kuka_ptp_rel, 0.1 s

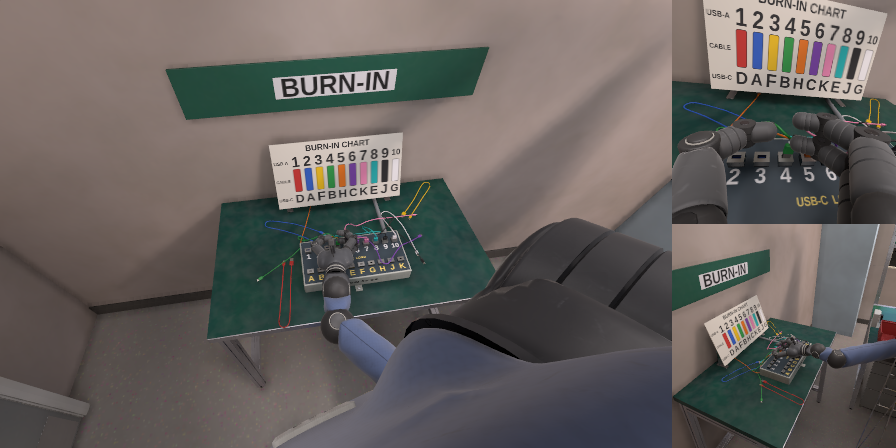R joints -17 10 -12 111 47 -24 88, 647 -412 115, 79 -52 -31, -53 -85 8, 16, tips 0 -20 159, 15 19 160, -15 18 160. Torso joints 942. Base. Head -35 50. Camera 115 -50 953, 53 -37 -77, -57 -82 0

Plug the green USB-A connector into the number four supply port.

PTP_REL {A1 0.15, A2 0.04, A3 0.07, A4 -0.36, A5 -0.17, A6 0.07, A7 0.25}
GRIP(15.9)
